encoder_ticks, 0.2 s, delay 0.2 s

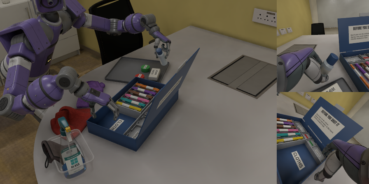R joints 52 56 3 113 62 -81 4, 523 -346 133, 8 1 -100, 96 26 8, 72, tips 15 3 124, 21 90 126, 4 91 125, -13 91 121. L joints 78 48 -30 96 69 -63 32, 620 201 140, 4 -50 -86, -99 6 -9, 19, tips 15 -23 124, 14 -70 125, 6 -45 63, -10 -42 56. Torso joints 317. Base. Camera 966 -1146 847, -28 78 -56, 95 32 -4
2637,2685,2082,3330,2748,1131,2095,72,15,3,124,21,90,126,4,91,125,-13,91,121,2935,2599,1705,3142,2832,1334,2407,19,15,-23,124,14,-70,125,6,-45,63,-10,-42,56,317,0,0,2048

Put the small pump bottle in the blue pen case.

2636,2685,2083,3330,2749,1132,2095,72,15,3,124,21,90,126,4,90,125,-13,91,121,3041,2489,1578,3175,2587,1232,2496,4,16,-39,120,17,-55,121,7,-45,63,-10,-42,56,317,0,0,2048
